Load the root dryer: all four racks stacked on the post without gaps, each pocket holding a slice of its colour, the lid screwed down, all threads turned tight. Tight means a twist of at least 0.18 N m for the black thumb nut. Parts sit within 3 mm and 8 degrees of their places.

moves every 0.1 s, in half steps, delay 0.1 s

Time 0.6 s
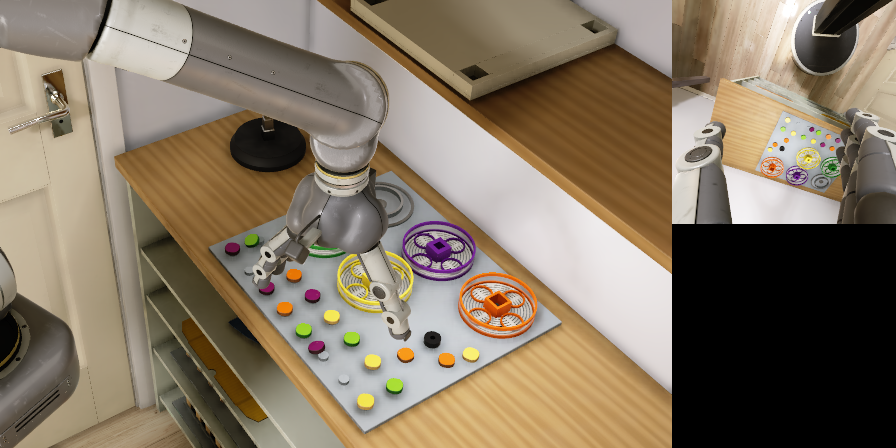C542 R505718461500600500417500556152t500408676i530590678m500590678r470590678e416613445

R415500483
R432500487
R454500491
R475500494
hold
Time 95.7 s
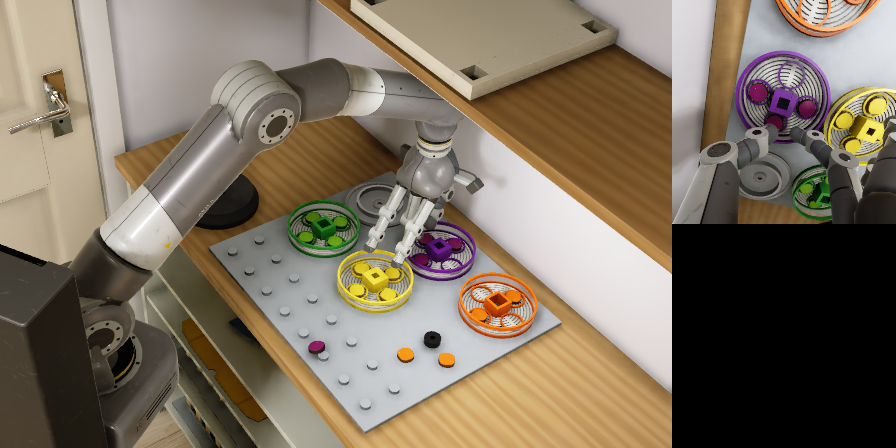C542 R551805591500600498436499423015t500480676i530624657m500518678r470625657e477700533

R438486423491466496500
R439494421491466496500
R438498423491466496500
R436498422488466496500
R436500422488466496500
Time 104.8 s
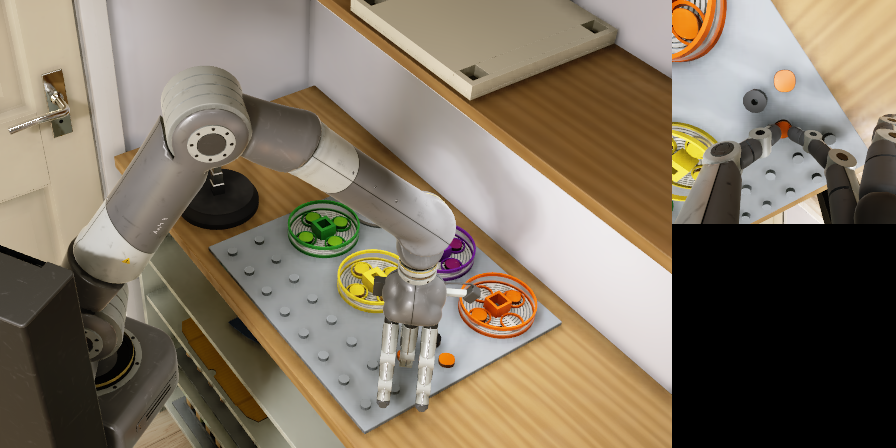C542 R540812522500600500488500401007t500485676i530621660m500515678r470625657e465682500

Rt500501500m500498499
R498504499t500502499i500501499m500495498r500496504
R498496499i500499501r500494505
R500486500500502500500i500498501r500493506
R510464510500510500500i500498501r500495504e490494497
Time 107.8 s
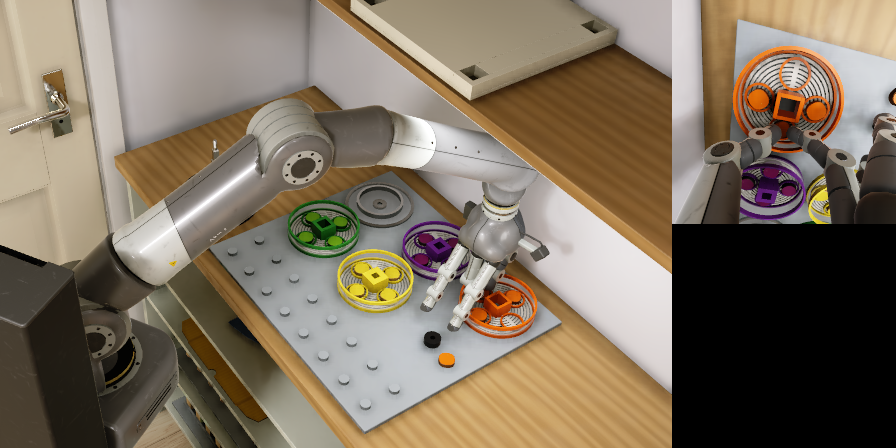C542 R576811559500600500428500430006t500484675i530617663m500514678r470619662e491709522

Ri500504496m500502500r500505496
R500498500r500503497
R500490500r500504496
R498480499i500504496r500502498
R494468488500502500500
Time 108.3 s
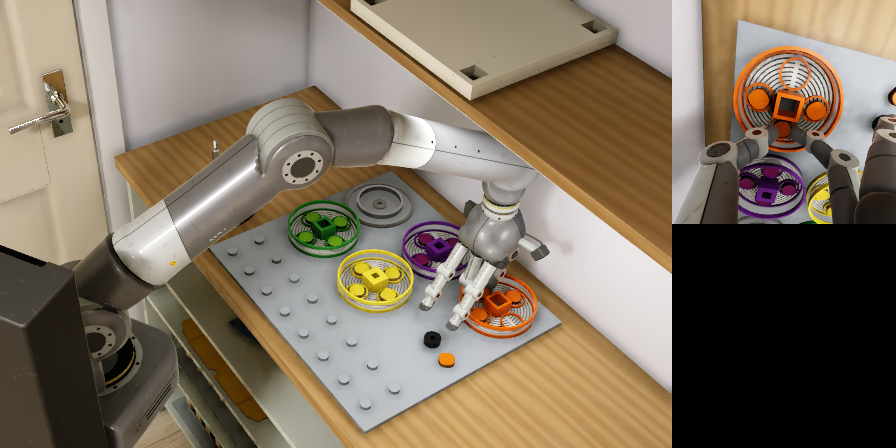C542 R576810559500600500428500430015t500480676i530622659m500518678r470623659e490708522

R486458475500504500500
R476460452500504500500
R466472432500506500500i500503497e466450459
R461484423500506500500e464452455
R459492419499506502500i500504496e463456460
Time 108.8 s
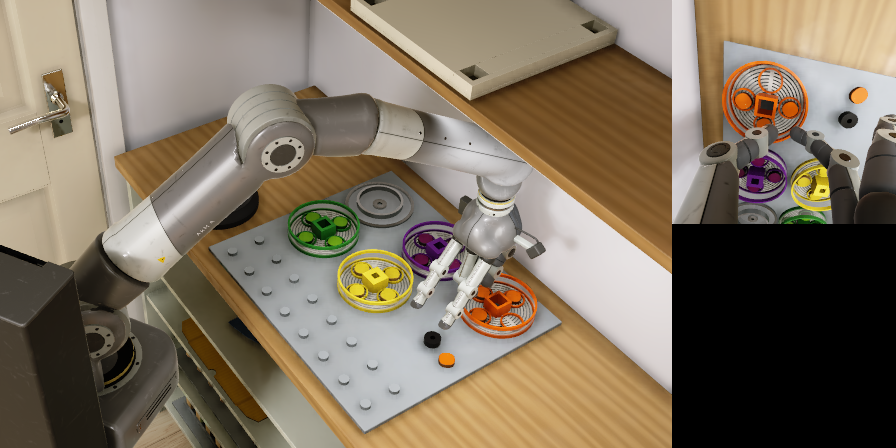C542 R571801549500600500426500433015t500480676i530622660m500518678r470625657e483699516

R457498420499506502500
R460500420499504502500i500503497
R462506424499504502500
R465514434499506502500
R477520458
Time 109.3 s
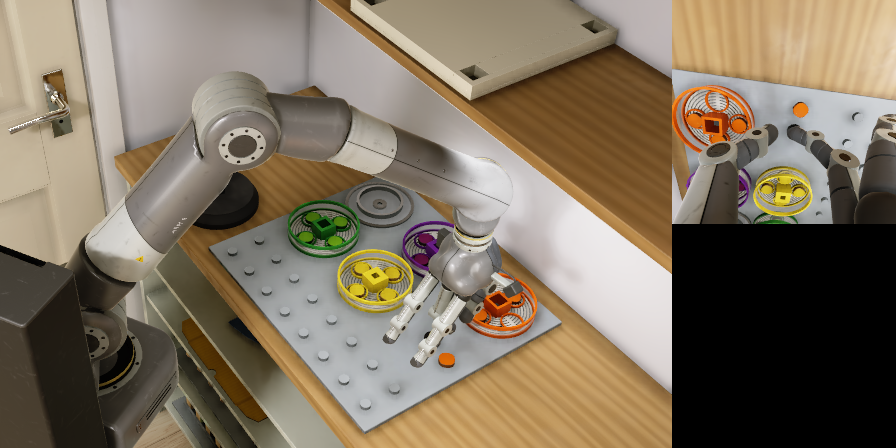C542 R560801526500600500423500437015t500480676i530621660m500518678r470625657e473688506

R490522477500502500500i500503497
R497514490
hold
Ri500503497
hold
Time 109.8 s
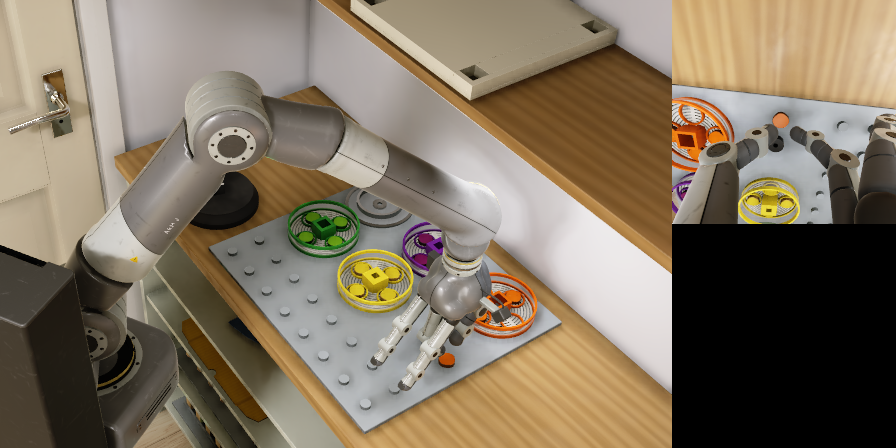C542 R556805520500600500421500438015t500480676i530619662m500518678r470625657e472686504

R500504500i500503497
R502524501i500503497
R502542501t500504500i500507494m500496500
R502540501e520514497
R499524502t500505500m500495500
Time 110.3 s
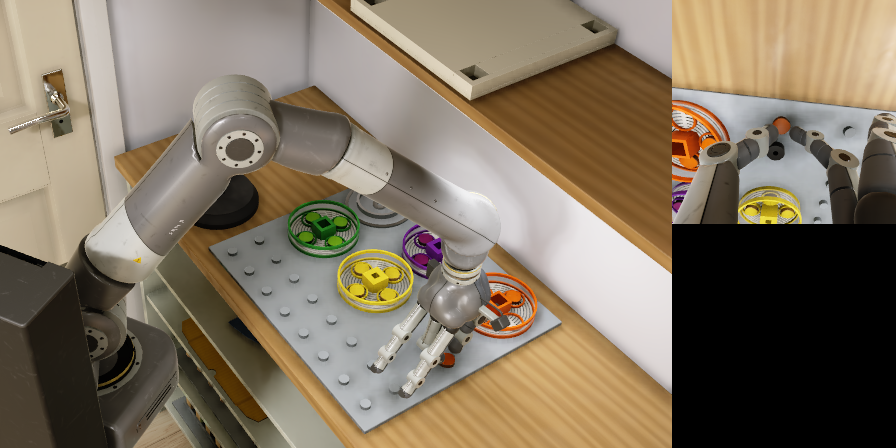C542 R557811520500600500421500438012t500481676i530619662m500517678r470625657e474688505

R498510499t500505500m500495500
Rm500495500
Rt500499500m500495500
Rm500494500
R499506502m500493500
R500498503t500502499m500497498
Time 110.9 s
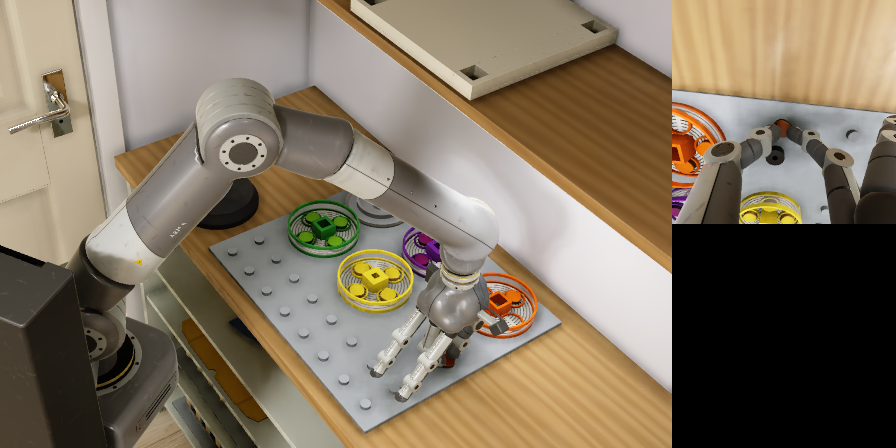C542 R556812520500600500421500438006t500484676i530624657m500513679r470625657e475689504

R502486504t500505499i500497502m500495497r500495504
R510464507i500495504r500493506
R521446516i500495504r500493506
R545450534i500498501r500493506
R567466551i500501499r500493505
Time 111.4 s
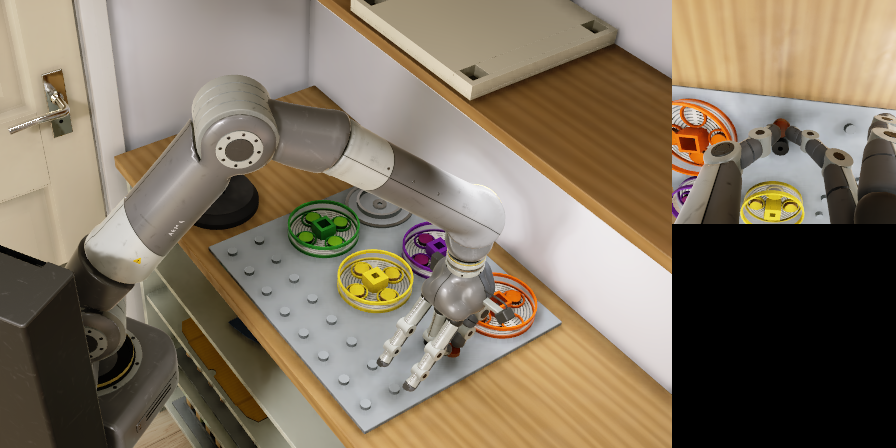C542 R559805522500600500421500438005t500484676i530616664m500512678r470619662e474688505

R579484557
R581496559e564562525
R577504558500500500500i500504497r500498501
R571510551
R553516540
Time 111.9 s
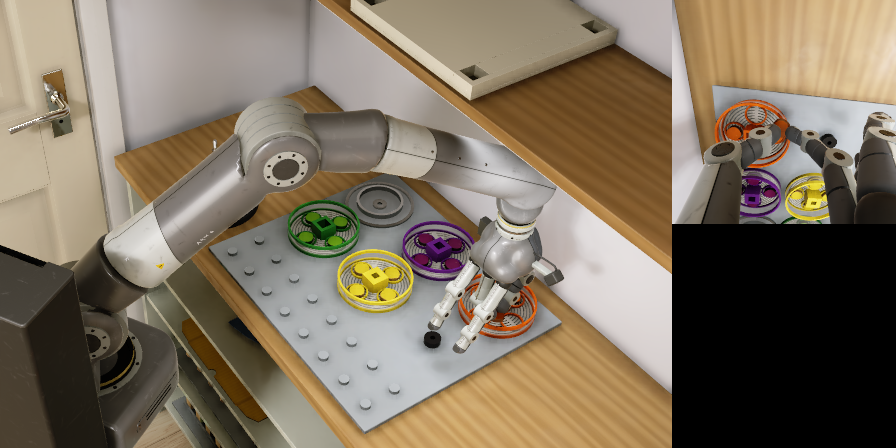C542 R579800537499600500421499438005t500484676i530613667m500512678r470612667e489703512

R530518523
R512510507
hold
R500500500
hold
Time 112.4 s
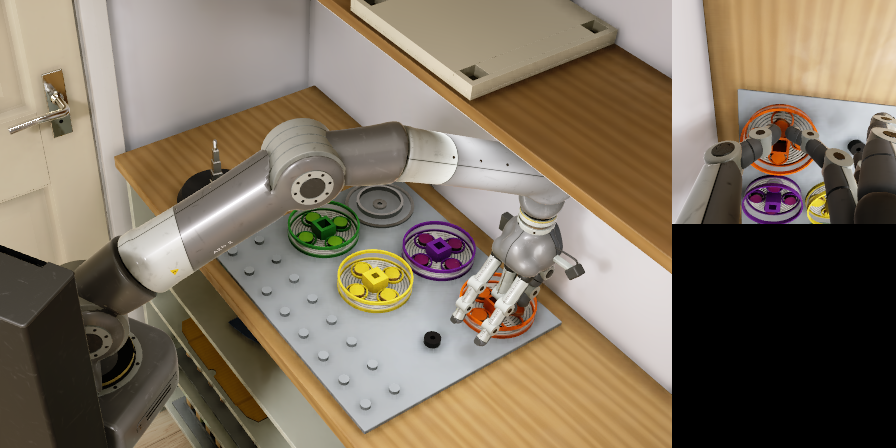C542 R587804542499600500421499438005t500484676i530615665m500512678r470611667e495712516

hold
hold
R497520500
R496538499
R496534499
R498520499
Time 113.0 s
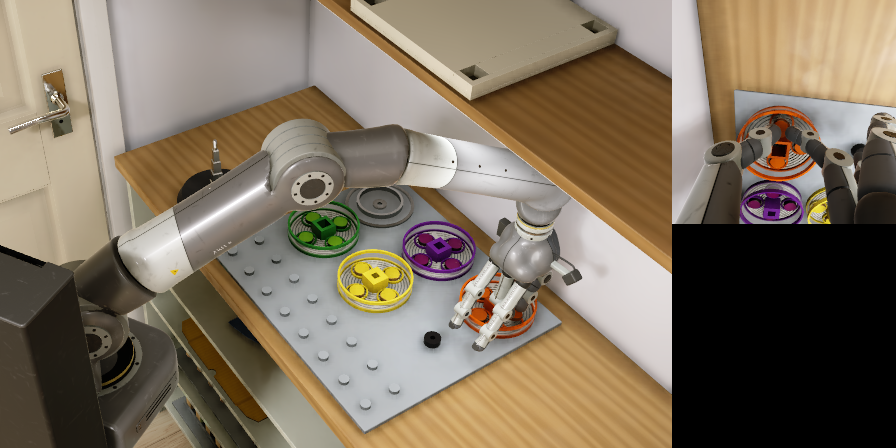C542 R587807542500600500421500438005t500484676i530616665m500512678r470611667e496713516

Rt500502499i500503497m500498499r500503498
R500504500t500498499i500505496m500503499r500509493
Rt500496500m500506500r500512491
Ri500506495m500506500
Ri500505496r500506495
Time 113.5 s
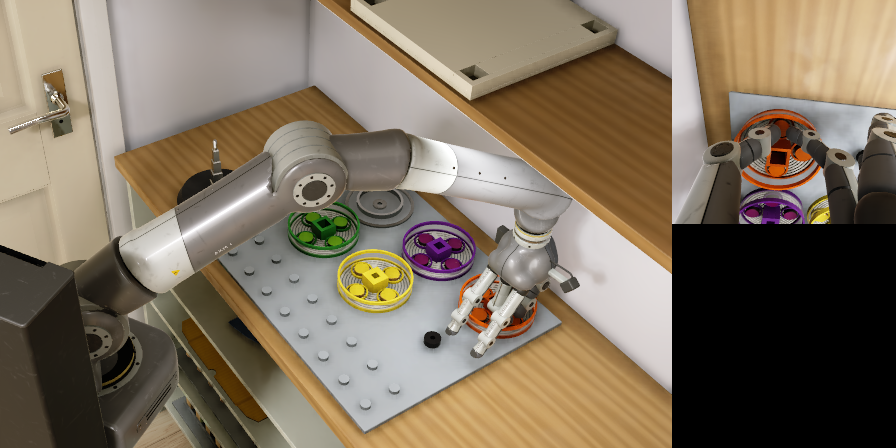C542 R587811542500600500421500438008t500483676i530618663m500514677r470618662e496714516

Rt500498500i500505496r500503497
Ri500505496
R500492500
R500482500500498500500
R499478502500490500500
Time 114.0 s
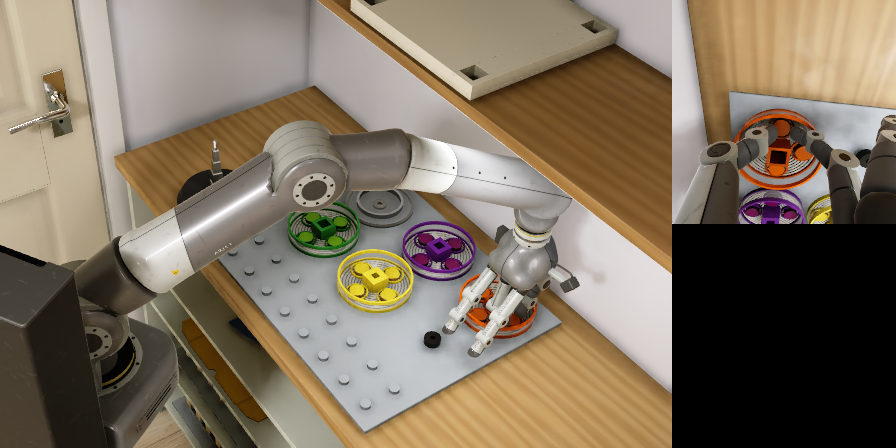C542 R587811542500600500421500438015t500480676i530623658m500518678r470624657e496713516

R499476502500480500500
R496474505500474500500
R494472511500470500500
R488478519500466500500
R485488526500466500500e495492496
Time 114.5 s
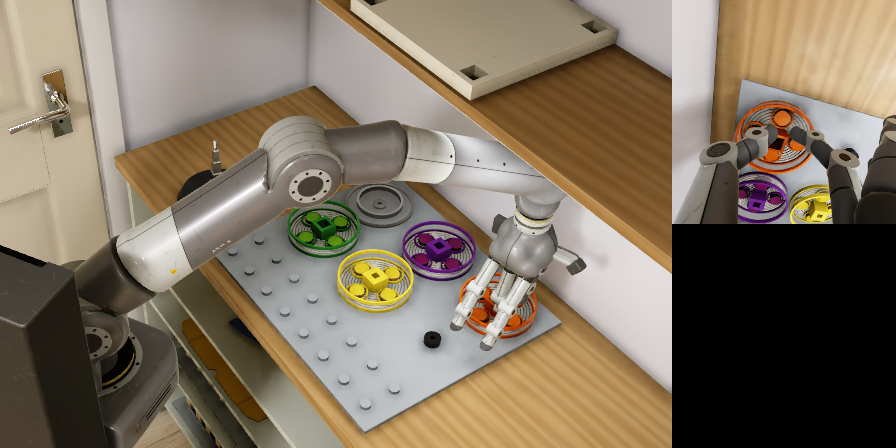C542 R586803544500600500435500424015t500480676i530624657m500518678r470624657e494711516

R485494526500468500500
R486498525500470500500
R487500520500478500500
R492500514502486501500
hold
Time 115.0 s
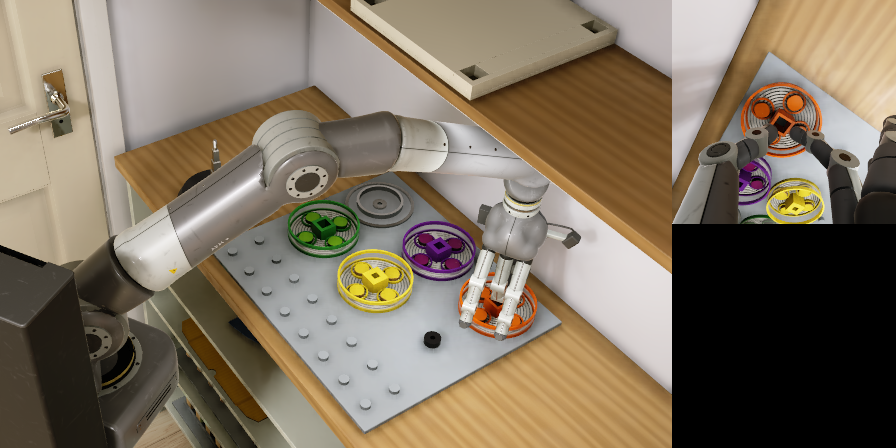C542 R582802550500600499460500408015t500480676i530624657m500518678r470624657e493709516

R500500500500498500500
hold
hold
R500500500
Rt500490504i500496504m500510504r500496505
Rt500466508i500485511m500533507r500485512
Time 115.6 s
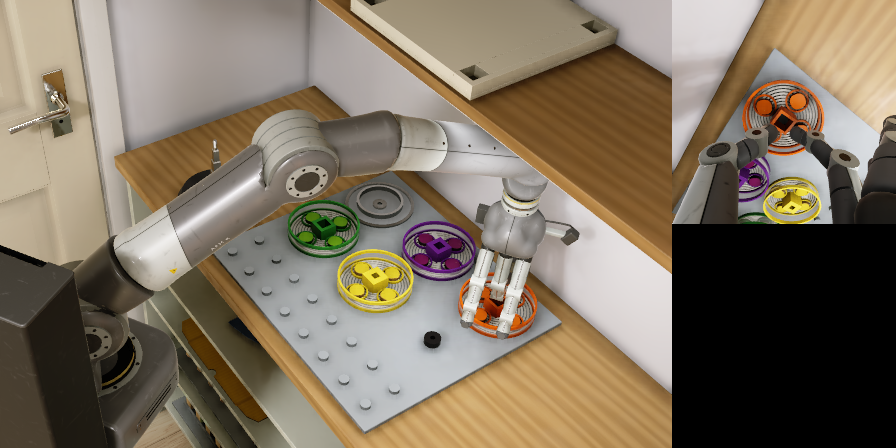C542 R582802551500600500463500407015t500480676i530624657m500518678r470624657e493709516

Rt500447505i500474518m500551506r500474518
Rt500441498i500471517m500557498r500471518
Rt500456494i500479511m500539494r500479511
Rm500525493
Rt500485495
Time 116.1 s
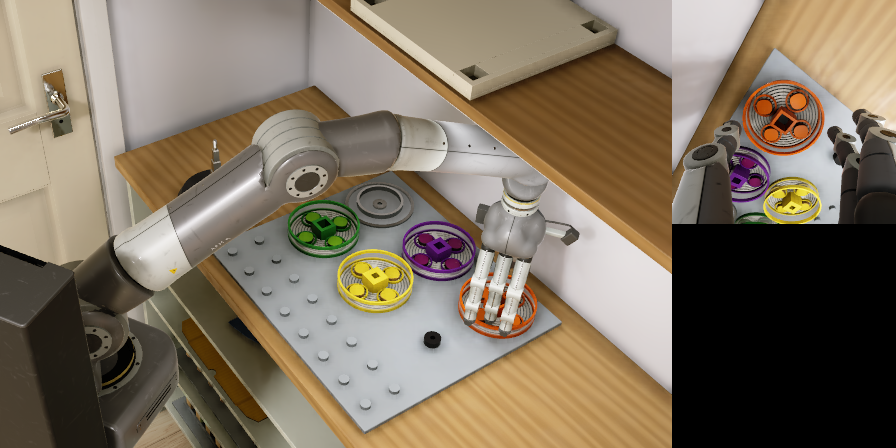C542 R582802551500600500463500407123t500427682i530598675m500573684r470598675e493709516

hold
R500502500t500500498i500495500m500498499r500495500
R499514502t500504499i500495500r500495500
R499526502i500496500m500496500r500495500
R500534500t500503499i500496500m500496500r500496500
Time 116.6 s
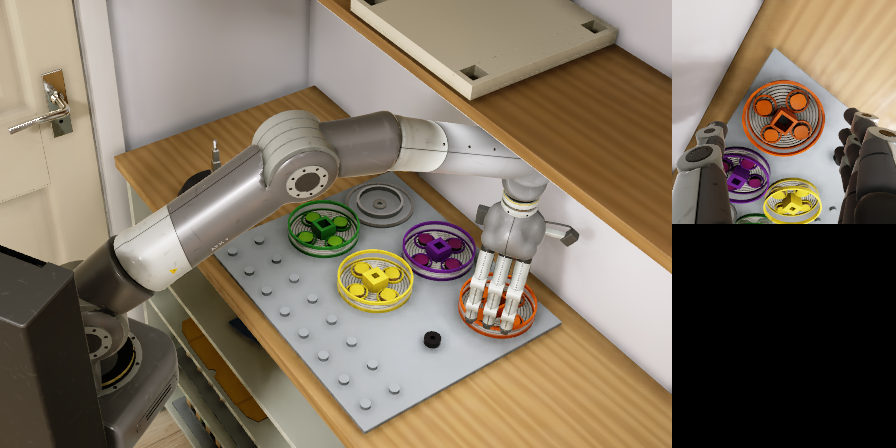C542 R582803551500600500463500407152t500411677i530587678m500587679r470586678e493709516

R498536499t500500499i500500499m500501500r500499500
R498530499t500504502i500498501m500498501r500498501
R500520500t500502500i500498500m500498500r500497500
R500510500t500510500i500489500m500489500r500489500
R500504500t500510499m500490499
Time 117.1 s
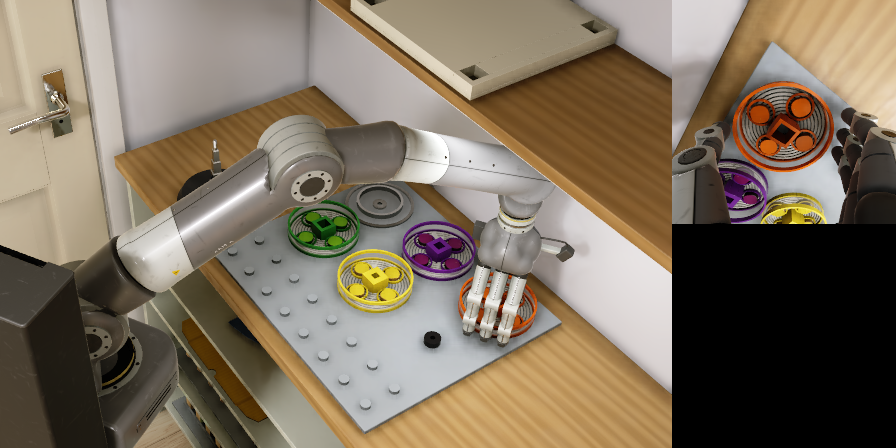C542 R582811551500600500463500407146t500415677i530584679m500584679r470583679e495712517

Rt500509499i500490499m500491499r500492499
Rt500498500i500496500m500502500
Rt500499501i500500501m500498501r500501500
Rt500507503i500498501m500494502r500498501
Rt500519503i500491501m500487501r500491501
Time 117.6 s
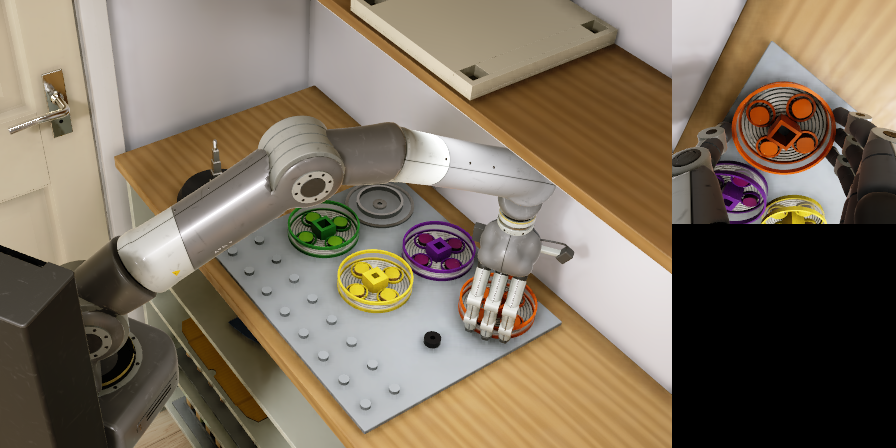C542 R582812551500600500463500407135t500420676i530572678m500578678r470572678e495712517

Rt500520502i500489500m500487501r500489501
Rm500486502
Rt500519502i500491501m500485502r500491501
R499496502
R497482500
R493462502
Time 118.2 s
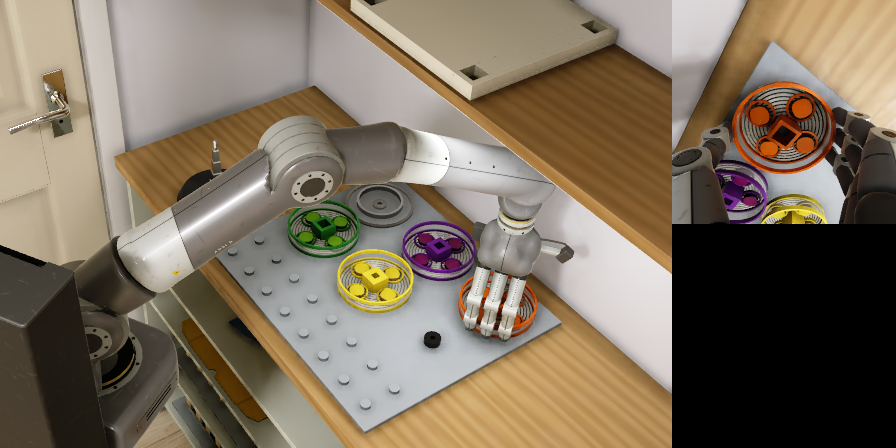C542 R582811551500600500463500407130t500423677i530569678m500576678r470569679e495712517

R470446510500494500500
R444438518500486500500
R422446527500480500500e447436490
R413458529499478502500e443440489
R407470530499476502500e440444493
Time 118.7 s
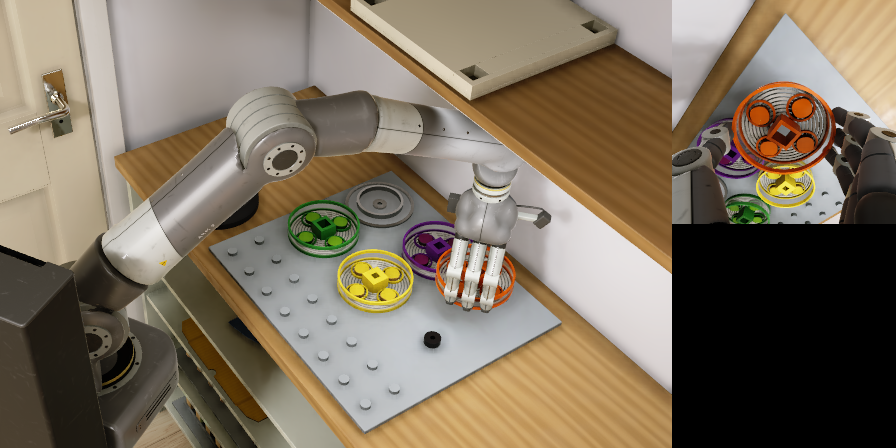C542 R571798555501600500472500404130t500423677i530569679m500576678r470569679e485700516

R406476532499476502500
R403478532499476502500
R404480531500476503500
R404480531500476503500
R404480531499474502500
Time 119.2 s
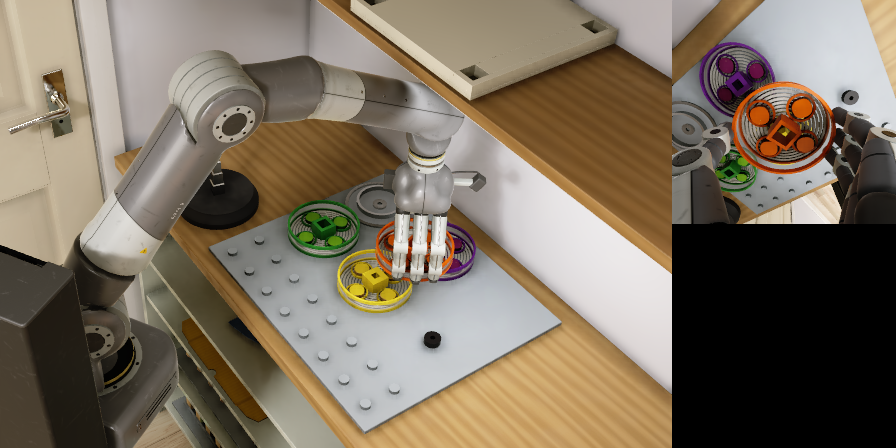C542 R542791565500600500497500400130t500423677i530569679m500576678r470569679e467685514

R405480533500474500500
R405480533500476500500e447474487
R404478531500476503500
R406478529500476503500
R406480532499476502500
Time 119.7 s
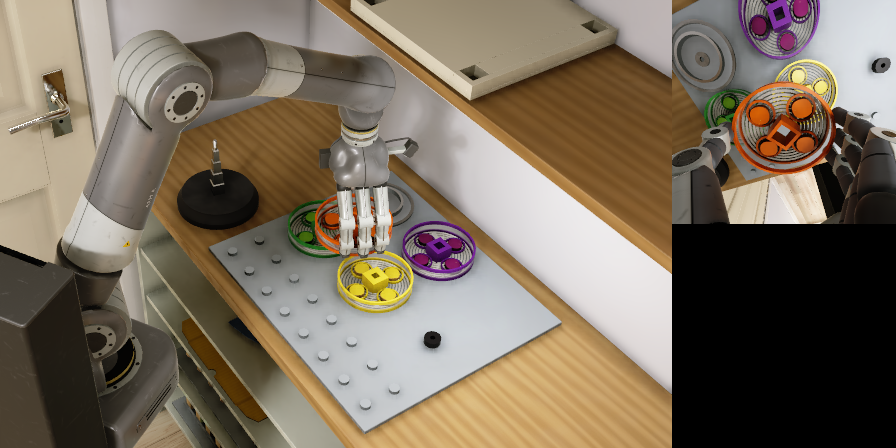C542 R515785574500600500522500402130t500423677i530569679m500576678r470569679e451677512

R405480533499476502500
R405480533500476503500
R404480531500476503500
R404480531500476500500
R406480532500476500500
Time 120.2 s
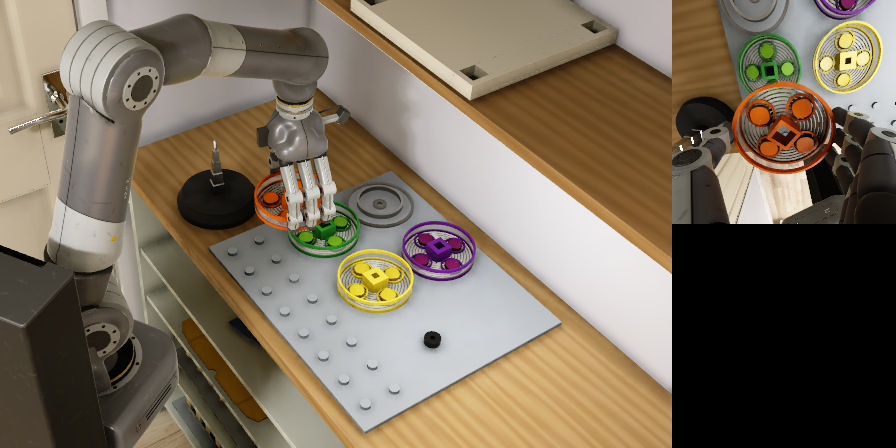C542 R491780582500600500542500409130t500423677i530569679m500576678r470569679e436673509

R406480532499474502500
R408480533500474503500
R409480541500476503500
R414482551499476502500
R431488568500476500500
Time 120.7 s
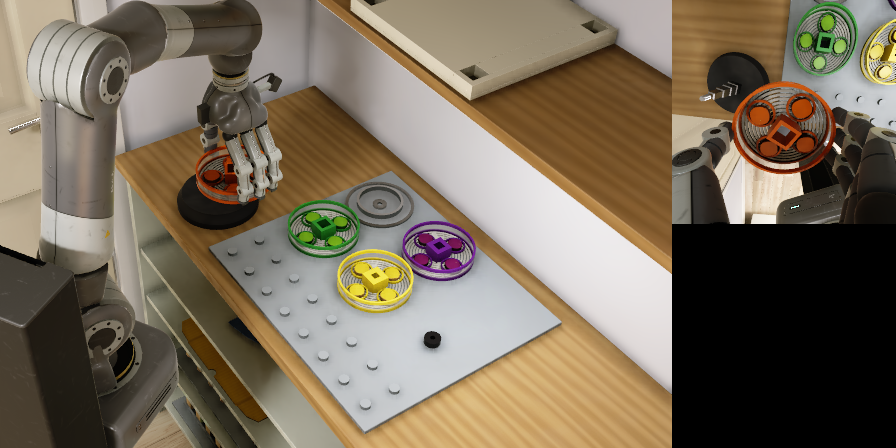C542 R462774594500600500564500424130t500423677i530569679m500576678r470569679e427671508

R447492583502476501500
R470496590500476503500e560520560
R490500590502478501500
R503502572502484501500
R504502548502488501500
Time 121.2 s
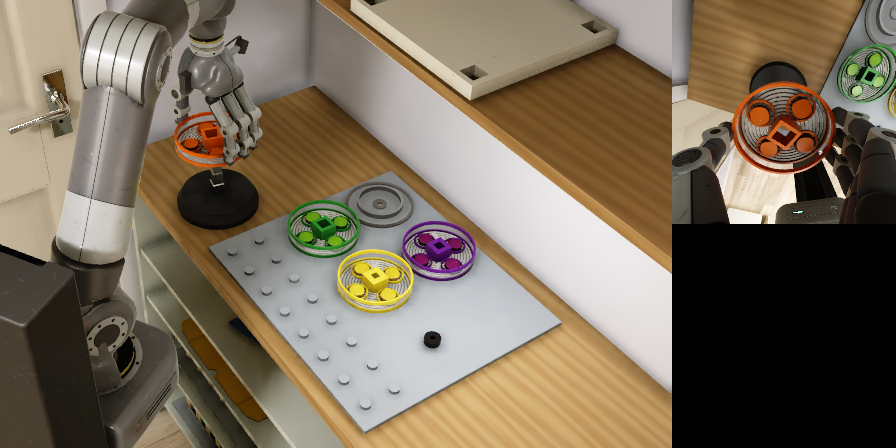C542 R452773617500600499580500440130t500423677i530569679m500576678r470569679e438675521

R505500524
R502500507
hold
hold
R498502499
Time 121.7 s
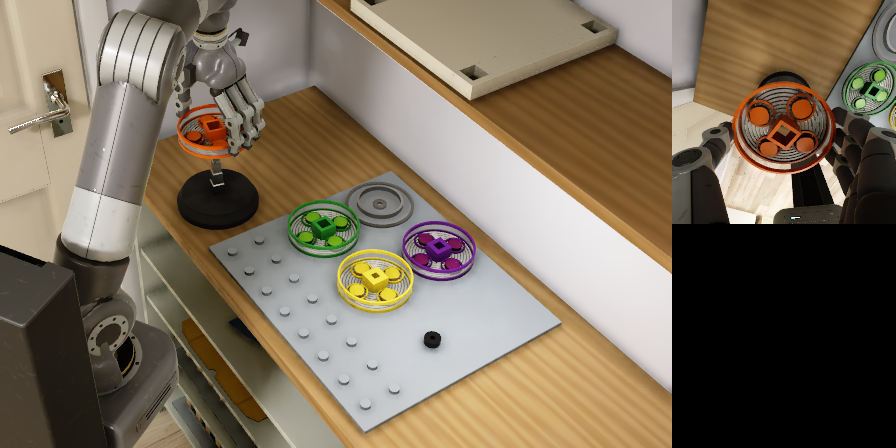C542 R453773621500600500582500443130t500423677i530569679m500576678r470569679e442678527

R498508499
R498524499
R500542500
R500560500
R501568498
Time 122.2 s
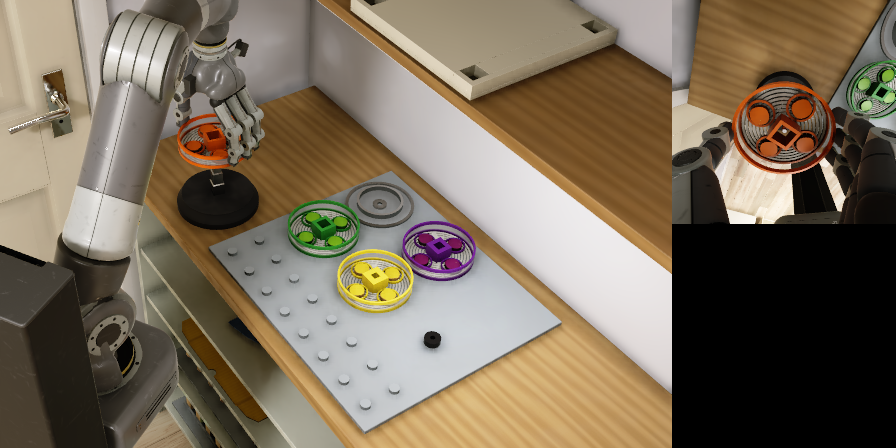C542 R453781621500600500582500443130t500423677i530569679m500576678r470569679e443679528

R501558498
R500538500
R498518499
hold
Rt500518502i500491501
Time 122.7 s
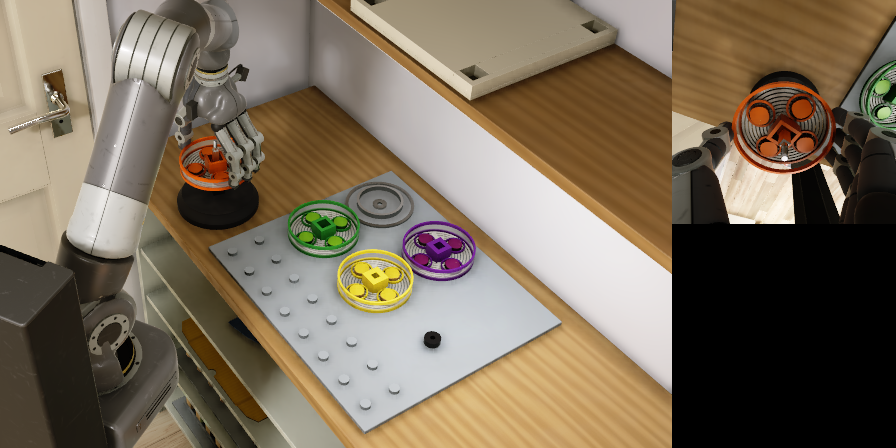C542 R452792621500600500582500443130t500423677i530569679m500576678r470569679e446681532

hold
hold
R501502498
R501506498
R501514498e510506503
R500522500
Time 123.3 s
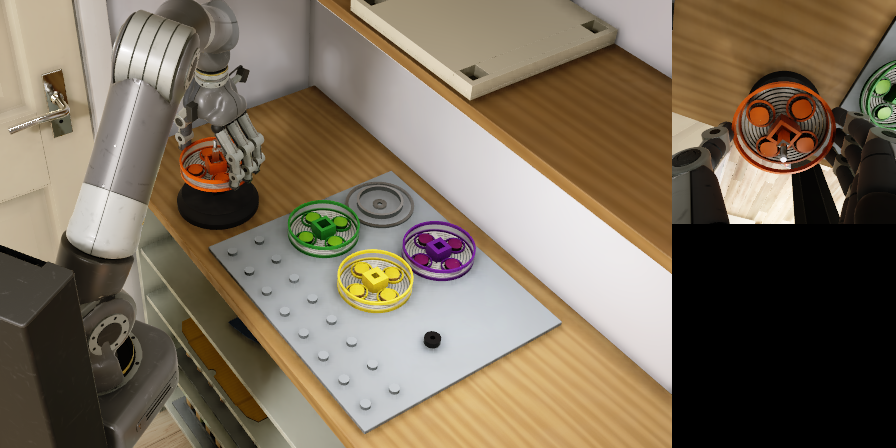C542 R453793621500600500582500443130t500423676i530569679m500575678r470569679e446681532

R500526500
R498526499
R498526499
R500526500
R500526500
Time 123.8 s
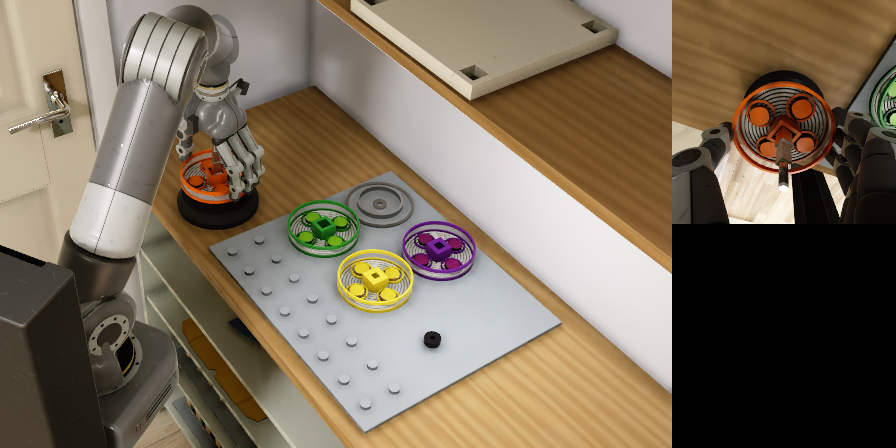C542 R453801621500600500582500443130t500423676i530569679m500576678r470569679e448683534

R498526499
R498522499
R498516499
R498510499
hold
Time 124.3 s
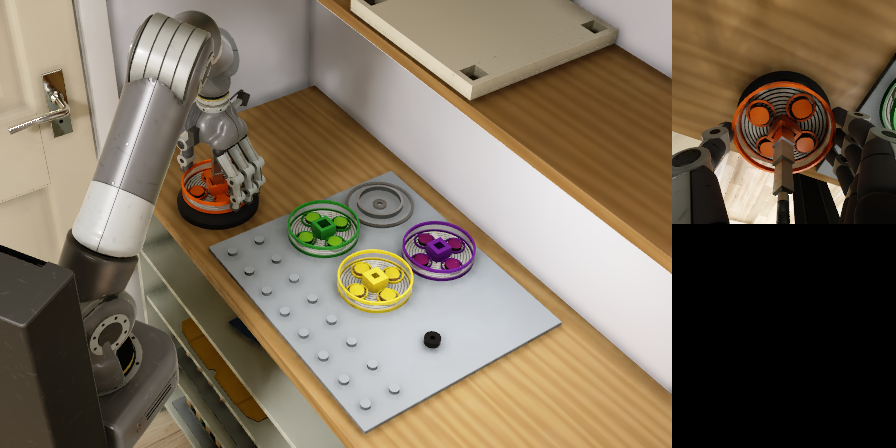C542 R453807621500600500582500443130t500423676i530569679m500576678r470569679e450685537

hold
Rt500513502i500493501m500489502r500494501
R500498500t500504501i500498500m500496501r500498500
Rt500499500i500501500m500501500r500501500
R500496497t500498500i500502500m500502500r500502500
R501486496t500497500i500504500m500503500r500503500
R503472490t500496500i500504500m500504500r500504500
R514462468500498500500t500493500i500512500m500507500r500511500
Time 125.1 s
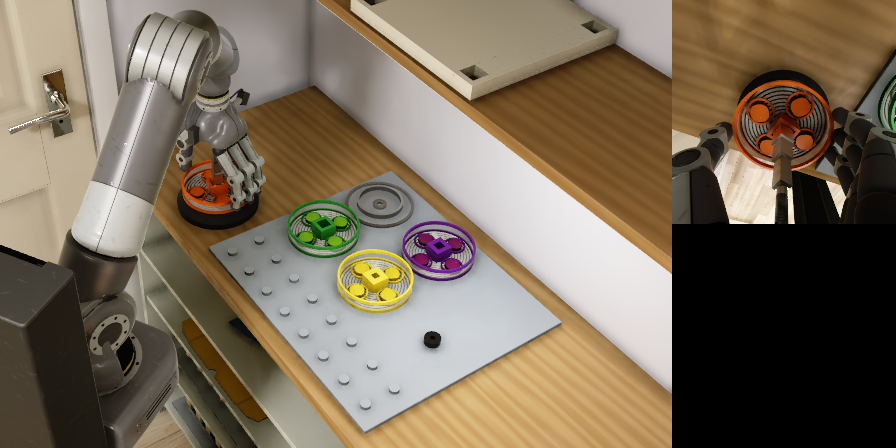C542 R453805620500600500582500443137t500419676i530572679m500578678r470572678e449685536

R526462442500492500500t500495500i500510500m500504500
R538476426500488500500t500498500r500508500
R548490423500484500500e492478444
R564500438497484500500r500501500
R581502456497484500500
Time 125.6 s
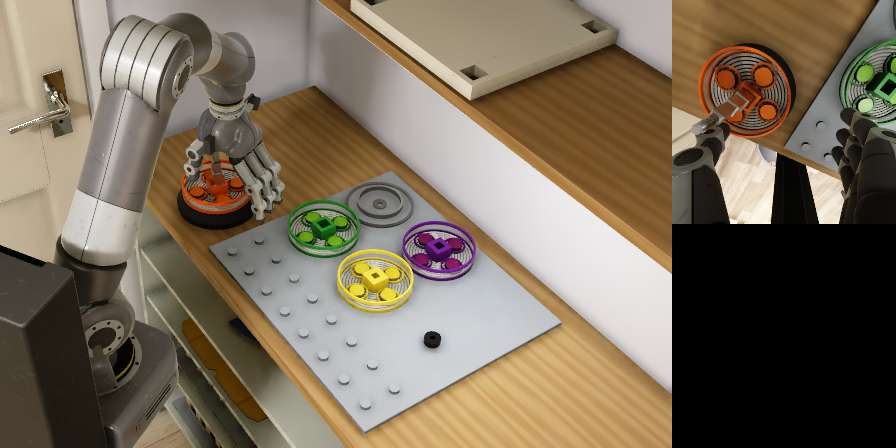C542 R463798603500600501588500452146t500414676i530583678m500584678r470583678e445677522

R591504476499482502500
R594502488500482500500t500501500i500501500m500499500r500501500
R595504497498484499500i500499500r500499500
R593506500498484499500
R590510503500484500500e554528505
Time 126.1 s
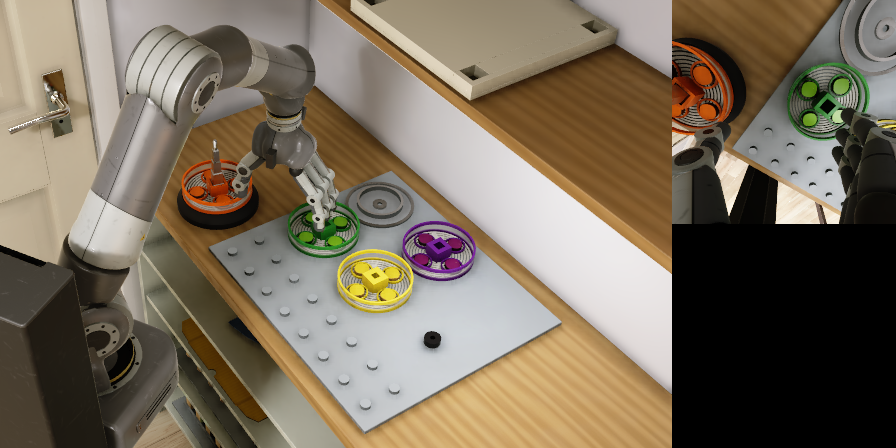C542 R488799598499600500594500467144t500415676i530583678m500583678r470583678e453680519

R584512501501486498500e552528504
R562516501501488498500
R533518500
R513512500500498497500
hold
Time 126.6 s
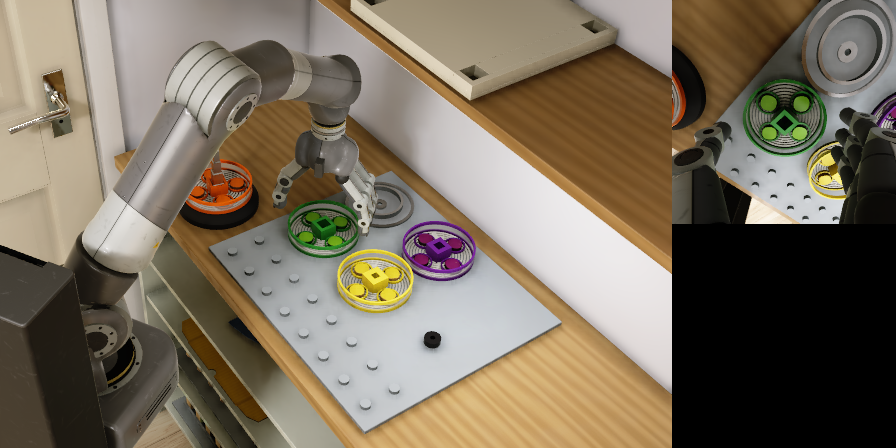C542 R505803598499600500597501477144t500415676i530582678m500582678r470582679e465686521

hold
R499500502500500500500
hold
R499504502
R499510502
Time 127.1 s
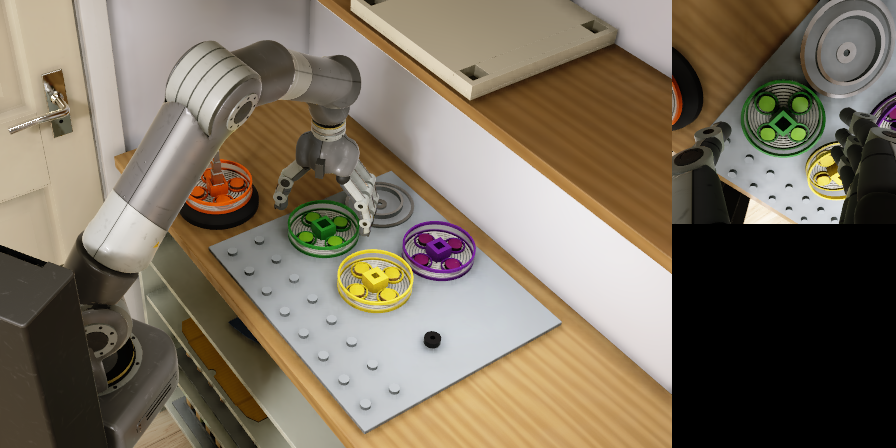C542 R505803598500600500597500477144t500415676i530582678m500582678r470582679e465686521

R499522502
R500534500
R500534500
R500526500
R498516499t500508500i500493500m500491500r500493500
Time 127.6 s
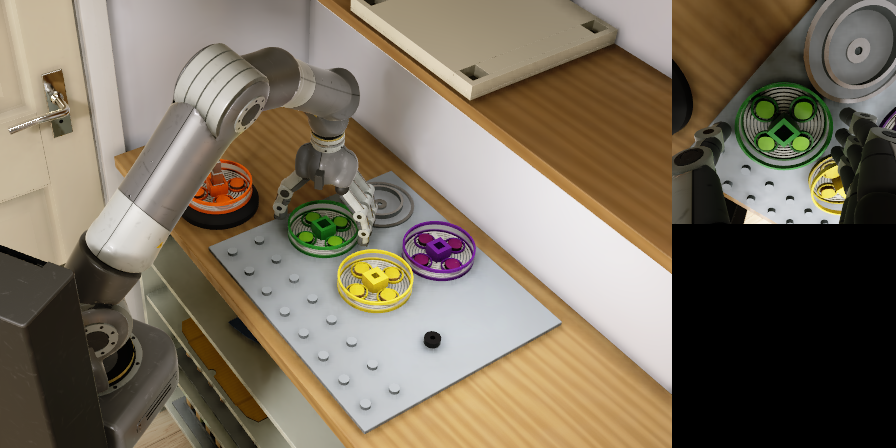C542 R505810599500600499597500477144t500415676i530582678m500582678r470582679e468689524

R500508500t500511500i500489500m500488500r500489500
Rt500511500m500495500
Rt500501501i500502500m500500501r500502500
Rt500507503i500501501m500495502r500501501
Rt500514504i500497502m500489503r500497502
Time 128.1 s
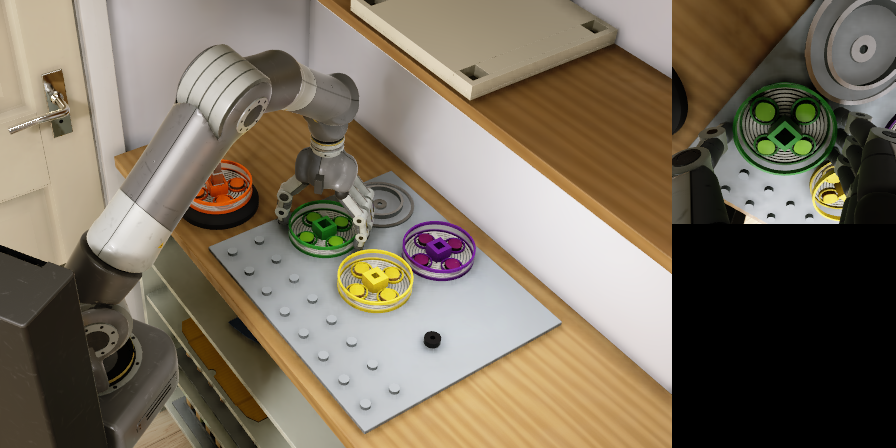C542 R505812599500600500597500477133t500422676i530575679m500578678r470575679e469689524

Rt500515503r500494502
Rt500517502i500492501m500486502r500492501
Rt500515501m500484502r500492500
Rt500515501
hold
R500490500i500496500r500494501
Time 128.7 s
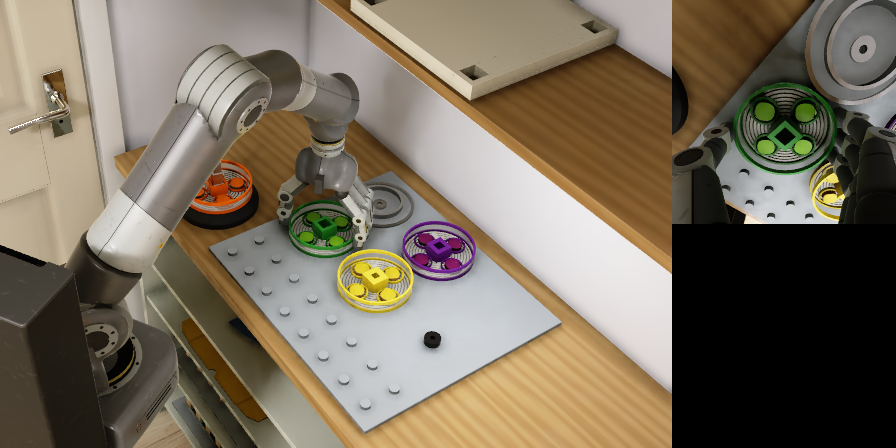C542 R505812599500600500597500477129t500424677i530571680m500577678r470572679e469689524

R500474500
R500450500
R500426500500502500500
R488414499500506500500e468474476
R467420498500508500500
